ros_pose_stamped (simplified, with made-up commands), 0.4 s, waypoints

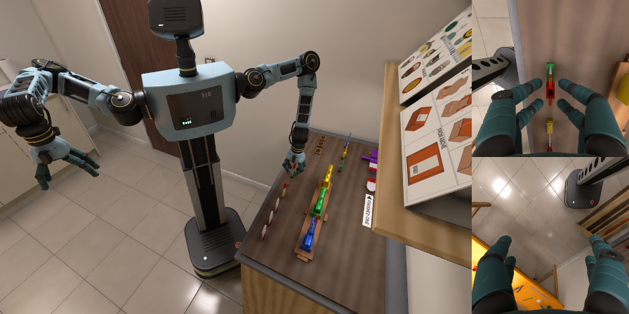R 223 -430 1269, 0 0 -100, 0 100 0, 112, tips 19 -66 131, 19 66 131, -19 66 131, -19 -66 131. L 197 419 931, 0 0 -100, 77 64 0, 23, tips 19 19 131, 19 -20 131, -19 -19 131, -19 19 131. Base. Camera 832 -119 1725, -71 26 -66, 37 93 -3
right_pose: {position: {x: 0.2234, y: -0.4300, z: 1.2694}, orientation: {x: 0.000, y: -1.000, z: -0.001, w: 0.000}}
right_gripper: {position: 0.1117}
right_thumb: {thumb_x: 0.0186, thumb_y: -0.0659, thumb_z: 0.1311}
right_index: {index_x: 0.0186, index_y: 0.0657, index_z: 0.1312}
right_middle: {middle_x: -0.0186, middle_y: 0.0657, middle_z: 0.1312}
right_ring: {ring_x: -0.0186, ring_y: -0.0657, ring_z: 0.1312}
left_pose: {position: {x: 0.1972, y: 0.4195, z: 0.9311}, orientation: {x: 0.423, y: 0.906, z: -0.002, w: 0.000}}
left_gripper: {position: 0.0226}
left_thumb: {thumb_x: 0.0186, thumb_y: 0.0192, thumb_z: 0.1307}
left_index: {index_x: 0.0186, index_y: -0.0196, index_z: 0.1309}
left_middle: {middle_x: -0.0186, middle_y: -0.0189, middle_z: 0.1310}
left_ring: {ring_x: -0.0186, ring_y: 0.0187, ring_z: 0.1310}
base: {forward: 0.0000, left: 0.0000, turn_left: 0.000}

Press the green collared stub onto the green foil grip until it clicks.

right_pose: {position: {x: 0.2236, y: -0.4299, z: 1.2694}, orientation: {x: 0.000, y: -1.000, z: -0.001, w: 0.000}}
right_thumb: {thumb_x: 0.0186, thumb_y: -0.0658, thumb_z: 0.1312}
left_pose: {position: {x: 0.1974, y: 0.4193, z: 0.9075}, orientation: {x: 0.423, y: 0.906, z: -0.001, w: 0.000}}
left_gripper: {position: 0.0096}
left_thumb: {thumb_x: 0.0186, thumb_y: 0.0127, thumb_z: 0.1307}
left_index: {index_x: 0.0186, index_y: -0.0131, index_z: 0.1309}
left_middle: {middle_x: -0.0186, middle_y: -0.0110, middle_z: 0.1310}
left_ring: {ring_x: -0.0186, ring_y: 0.0108, ring_z: 0.1310}
base: {forward: -0.0001, left: 0.0000, turn_left: 0.000}
